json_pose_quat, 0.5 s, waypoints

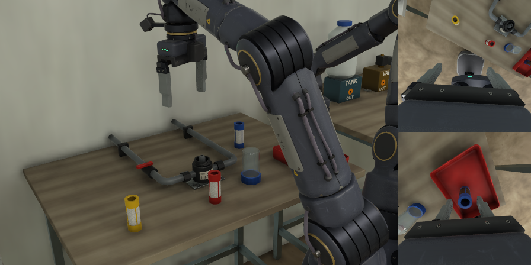R 371 -369 101, 0 0 -100, -71 -71 0, 58. L 451 137 368, 0 0 -100, 0 -100 0, 110. Base. Camera -128 861 663, 55 -74 -39, -81 -59 -4
{"right": {"position": [0.371, -0.369, 0.101], "rotation": [0.002, 0.924, -0.383, 0.001], "gripper": 0.058}, "left": {"position": [0.451, 0.137, 0.368], "rotation": [0.000, -1.000, 0.000, 0.001], "gripper": 0.110}, "base": [0.000, 0.000, 0.000]}

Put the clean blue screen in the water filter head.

{"right": {"position": [0.562, -0.369, 0.117], "rotation": [0.001, 0.924, -0.382, 0.000]}, "left": {"position": [0.451, 0.137, 0.367]}}
